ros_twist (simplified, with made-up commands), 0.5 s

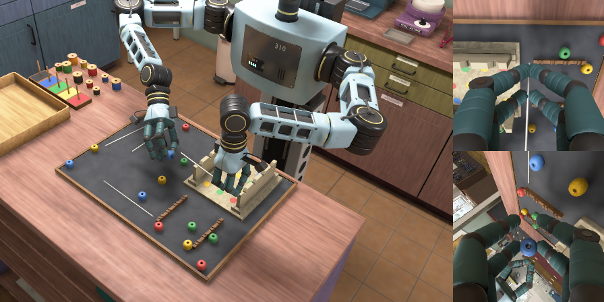R 530 -47 121, 55 62 -56, -71 0 -70, 16, tips 18 -16 131, 19 16 131, -19 17 131, -19 -17 131. L 518 172 137, 0 6 -100, 100 1 0, 0, tips 19 6 130, 19 -4 129, -19 -8 131, -19 7 131. Base. Camera 1174 576 949, -62 -41 -67, -61 79 8

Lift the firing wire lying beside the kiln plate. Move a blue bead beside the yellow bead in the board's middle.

right_twist: {linear: {x: 0.000, y: 0.000, z: 0.000}, angular: {x: 0.00, y: 0.00, z: 0.00}}
right_gripper: {position: 0.017}
right_thumb: {thumb_x: 0.000, thumb_y: 0.000, thumb_z: 0.000}
right_index: {index_x: 0.000, index_y: 0.000, index_z: 0.000}
right_middle: {middle_x: 0.000, middle_y: 0.000, middle_z: 0.000}
right_ring: {ring_x: 0.000, ring_y: 0.000, ring_z: 0.000}
left_twist: {linear: {x: 0.066, y: -0.014, z: -0.146}, angular: {x: 0.16, y: 0.00, z: 0.03}}
left_gripper: {position: 0.000}
left_thumb: {thumb_x: 0.000, thumb_y: 0.000, thumb_z: 0.000}
left_index: {index_x: 0.000, index_y: 0.000, index_z: 0.000}
left_middle: {middle_x: 0.000, middle_y: 0.000, middle_z: 0.000}
left_ring: {ring_x: 0.000, ring_y: 0.000, ring_z: 0.000}
cmd_vel: {linear: {x: 0.000, y: 0.000}, angular: {z: 0.000}}
